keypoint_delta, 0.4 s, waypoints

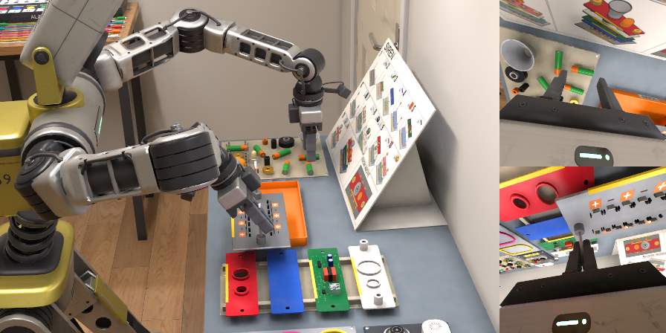R -8 812 1295, 55 84 1, -3 0 100, 6. L 98 858 1683, 0 100 0, 5 0 -100, 57. Base. Camera 912, -2 47 88, 100 5 0

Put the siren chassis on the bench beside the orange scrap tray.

R441513575499500510499499499 L499501500 B500500500
